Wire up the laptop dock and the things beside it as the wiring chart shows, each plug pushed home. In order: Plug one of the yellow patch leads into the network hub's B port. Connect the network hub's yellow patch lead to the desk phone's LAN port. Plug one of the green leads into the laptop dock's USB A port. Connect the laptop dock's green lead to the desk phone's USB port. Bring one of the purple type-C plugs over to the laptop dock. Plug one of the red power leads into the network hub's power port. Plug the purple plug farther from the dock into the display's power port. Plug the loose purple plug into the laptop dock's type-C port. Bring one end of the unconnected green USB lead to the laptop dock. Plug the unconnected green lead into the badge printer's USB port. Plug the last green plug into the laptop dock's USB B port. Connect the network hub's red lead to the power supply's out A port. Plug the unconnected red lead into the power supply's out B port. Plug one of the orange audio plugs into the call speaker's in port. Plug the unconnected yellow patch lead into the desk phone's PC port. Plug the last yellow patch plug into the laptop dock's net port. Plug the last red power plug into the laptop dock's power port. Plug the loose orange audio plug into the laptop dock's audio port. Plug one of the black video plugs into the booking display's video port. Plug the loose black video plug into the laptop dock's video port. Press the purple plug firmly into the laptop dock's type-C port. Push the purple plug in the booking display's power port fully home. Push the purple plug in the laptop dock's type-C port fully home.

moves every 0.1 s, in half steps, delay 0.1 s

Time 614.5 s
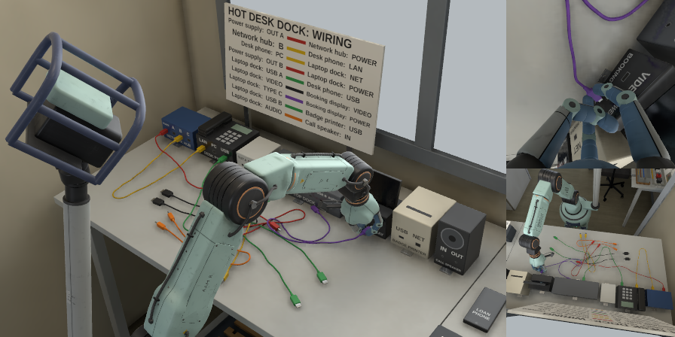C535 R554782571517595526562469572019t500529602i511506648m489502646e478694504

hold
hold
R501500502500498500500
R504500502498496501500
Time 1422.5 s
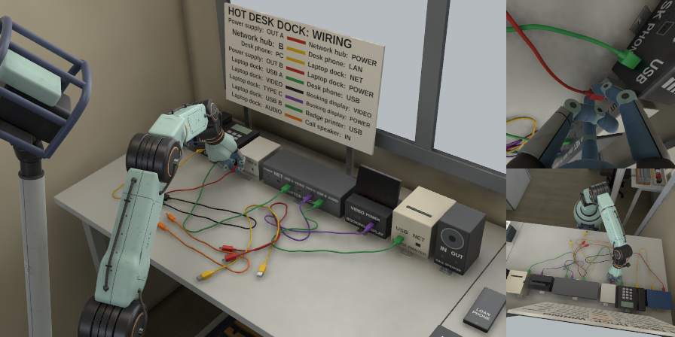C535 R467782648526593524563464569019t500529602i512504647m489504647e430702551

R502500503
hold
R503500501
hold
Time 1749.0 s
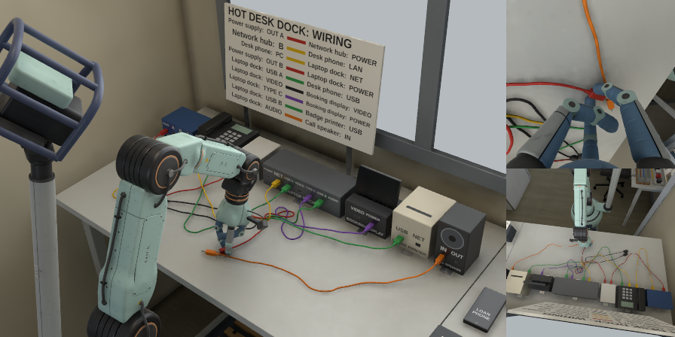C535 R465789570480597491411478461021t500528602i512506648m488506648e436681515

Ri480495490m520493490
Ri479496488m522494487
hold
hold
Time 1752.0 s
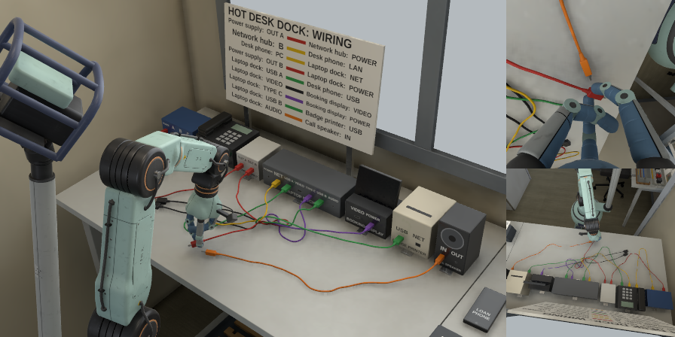C535 R446783571479597491411477460019t500529602i512503648m489503647e429678508

R494500497
R492500498
R492500498
R491500496499502498500
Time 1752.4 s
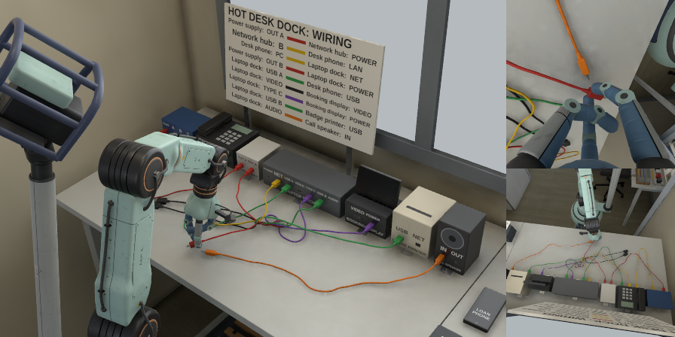C535 R445783571479597491411477461019t500528602i512503648m489502647e429678507

R489498497
R489498497500502500500
R489500497
R489500497500502500500
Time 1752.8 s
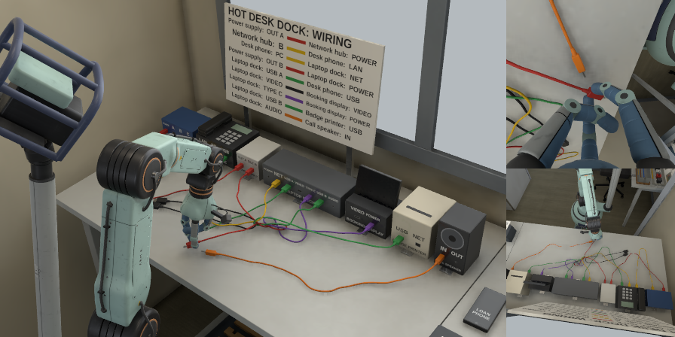C535 R443782570479597491410478462019t500529602i512503648m489502647e428677506

R489500497
R491500496500502500500
R491500496
R489500497500502500500
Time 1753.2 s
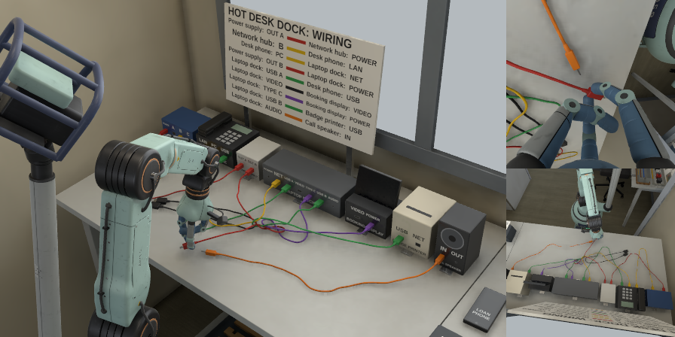C535 R440782569479597491410478463019t500529602i512503648m489502647e428677505

R489500497
R491500496
R492500498500502500500
R492498498
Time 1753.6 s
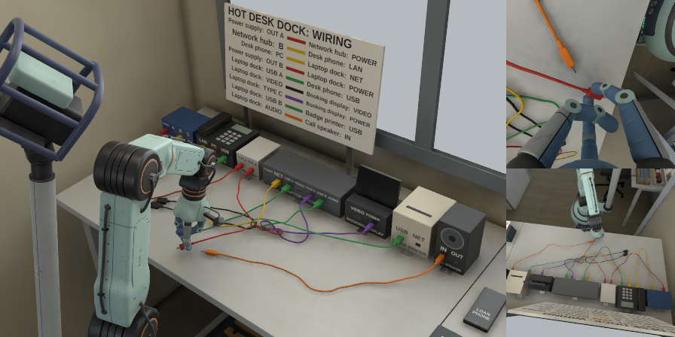C535 R438782569480598492409478464019t500528602i512502647m489502647e427676504

hold
hold
hold
hold
hold
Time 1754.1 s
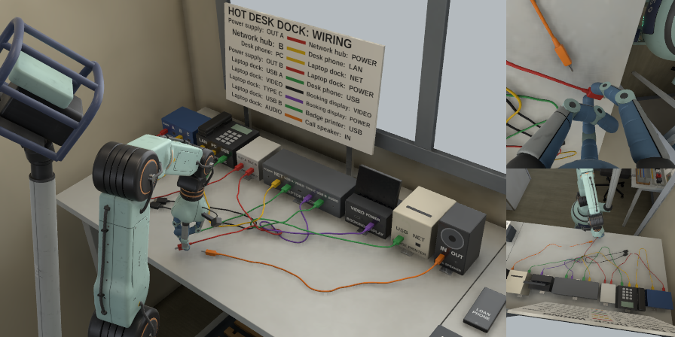C535 R437782568480598492409478465019t500529602i512502647m489502647e427676503

hold
R504500514500508500500
R507498528500514500500
R509496536501516502500
R510496541501518502500
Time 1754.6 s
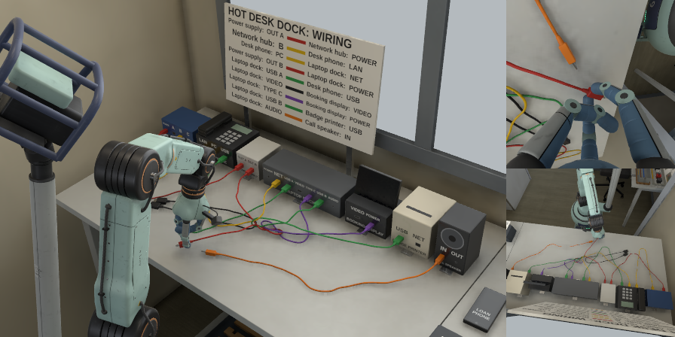C535 R438782571479598493407478470019t500528602i512502647m489502647e428677505

R510496541500520500500
R510496541500520500500
R511494542500522500500
R512494544502524499500
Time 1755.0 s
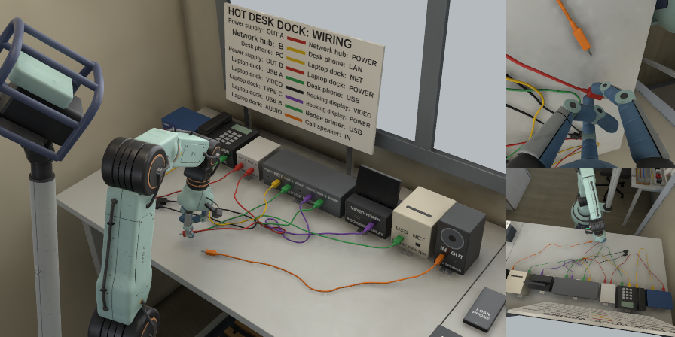C535 R440781580478597496404477483019t500529602i512503647m489502647e430679511

R512496544502524499500
R512496544501524502500
R511496542501524502500
R510496541502526499500
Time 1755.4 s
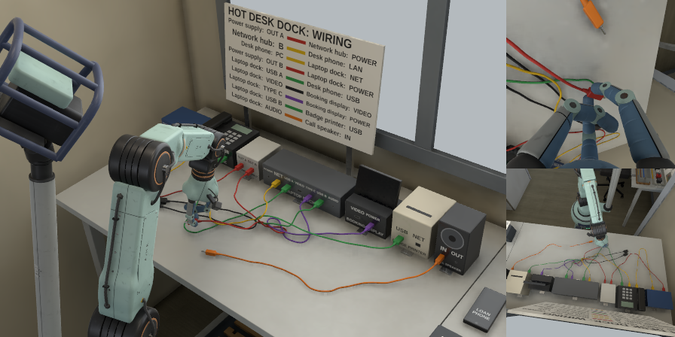C535 R443780590477597500403477501018t500528602i512503647m489502647e432681517

R510496541502528499500
R509496539500528500500
R508496537500528500500
R507496535500528500500
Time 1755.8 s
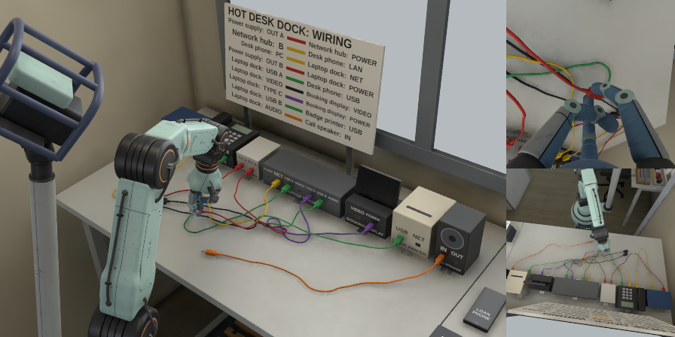C535 R445779599478597505405477521019t500529602i512503647m489502647e433683522

R508496534503530501500
R509496532503530501500
R510494529500530500500
R510496529500530500500
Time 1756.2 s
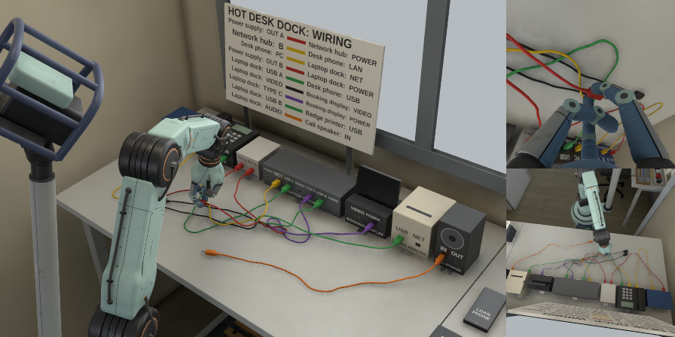C535 R447778607479597510412477542019t500529602i512503647m489502647e434685525

R512498528500530500500
R512498525500530500500
R516496523502528499500
R517496520502528499500
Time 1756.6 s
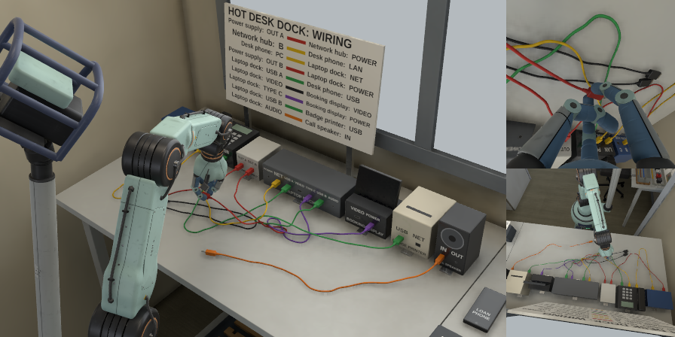C535 R450777613482597514424477561019t500528602i512503647m489502647e435687528

R520498518500528500500
R522498517500528500500
R521498516502530499500
R521496513502530499500
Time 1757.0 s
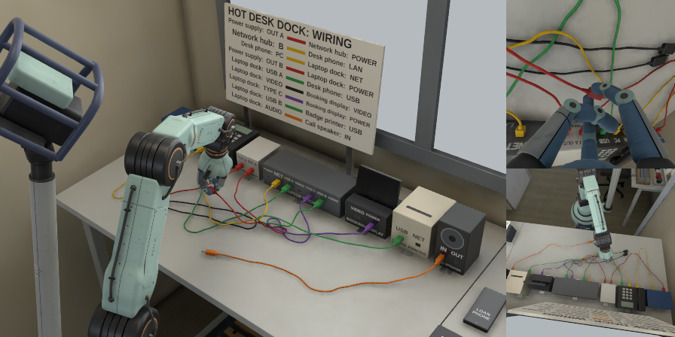C535 R454777618486597517439477576019t500529602i512503647m489502647e436688529

R520498511500530500500
R522498510500532500500
R521498509500532500500
R519498505500534500500
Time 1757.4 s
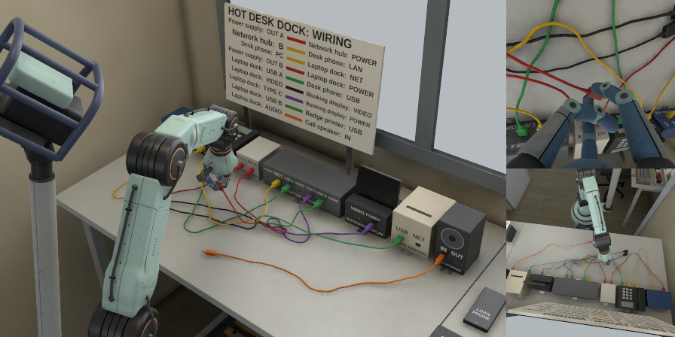C535 R459776621491597520459477588018t500528602i512503647m489502647e437688530

R518500503500536500500
R514500501500538500500
R513500499500542500500
R511500498502544499500
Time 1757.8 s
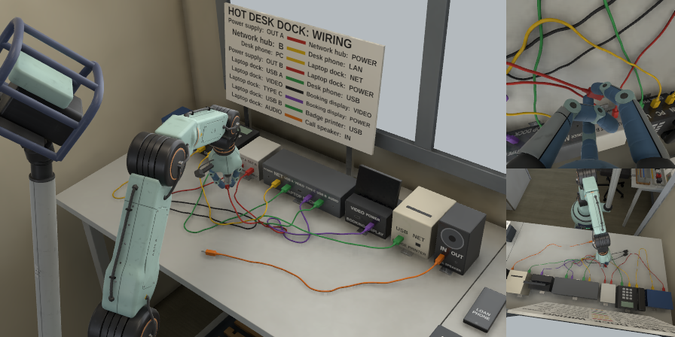C535 R463776621496597522485478596019t500529602i512503647m489502647e437688530

R507502496502546499500
R506502494500548500500
R503500494500550500500
R503500494500550500500
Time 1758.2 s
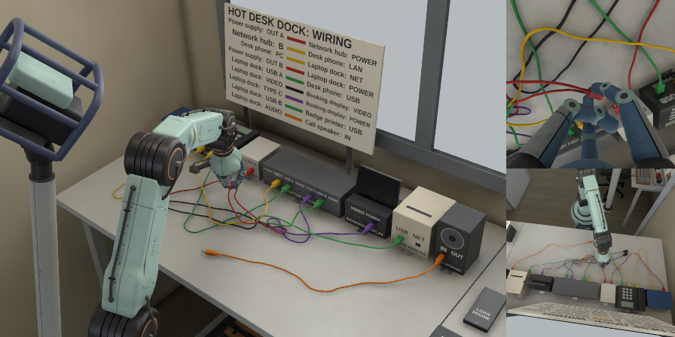C535 R466777620505597522519477595019t500529602i512503647m489502647e436687529

R502502492500550500500
R502504492500548500500
R502502492500546500500
R503502494500544500500
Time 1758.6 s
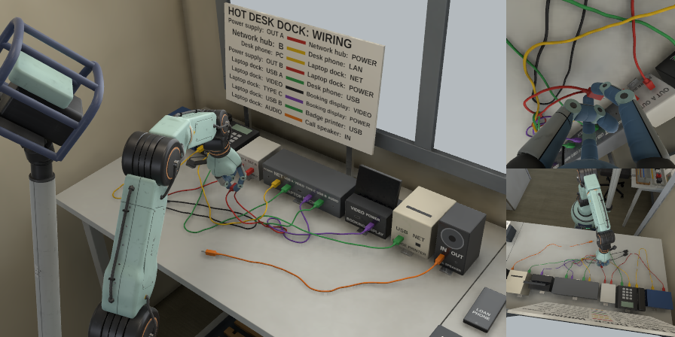C535 R466777619513597519553477582019t500528602i512503647m489502647e435687529

R504502495500540500500
R507500496500534500500
R510500497500530500500
R511500496500526500500
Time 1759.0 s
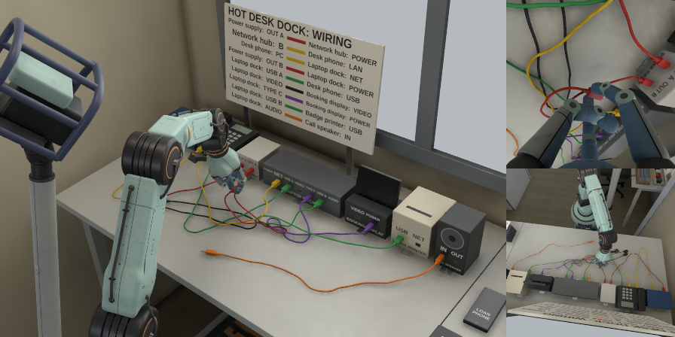C535 R468777617518597514575477562019t500529602i512503647m489502647e434687530

R515498498500520500500
R518498499500514500500
R521498500500508500500
R523498500
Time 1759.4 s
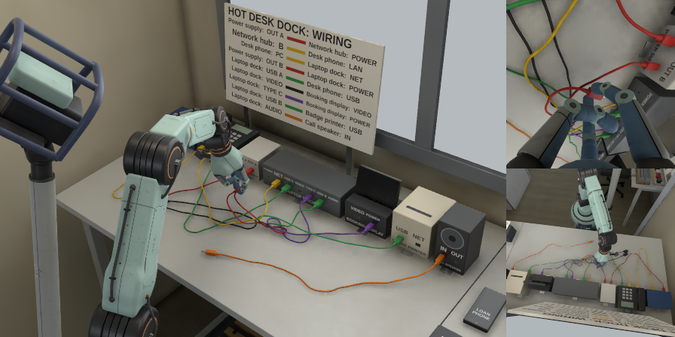C535 R471777617520597511584477549018t500528602i512503647m489502647e435688531

R525496504500496500500
R528496504500490500500
R531496505500486500500
R534494506500484500500
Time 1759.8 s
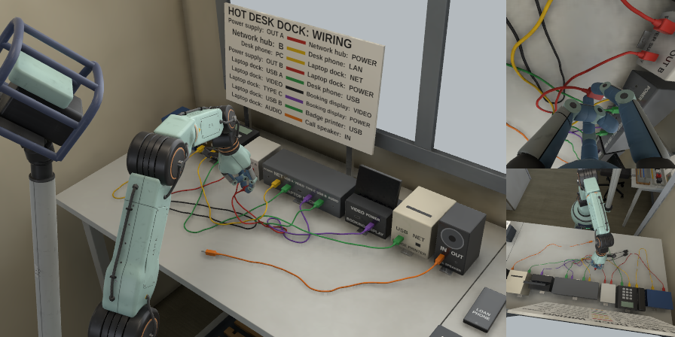C535 R476776617519597512583478551019t500529602i512503647m489502647e437689532

R535494508500480500500
R533494509500478500500
R533494509500478500500
R533494509502480499500
